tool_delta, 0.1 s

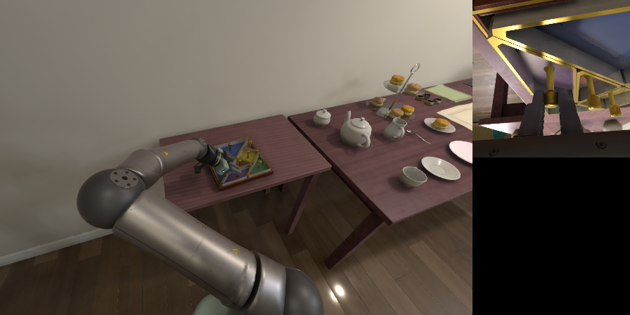R 4 614 543, 64 74 20, -30 0 95, 15. Camera 669, 0 70 71, 100 0 0

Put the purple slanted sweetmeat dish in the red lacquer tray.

R501500501500500500527
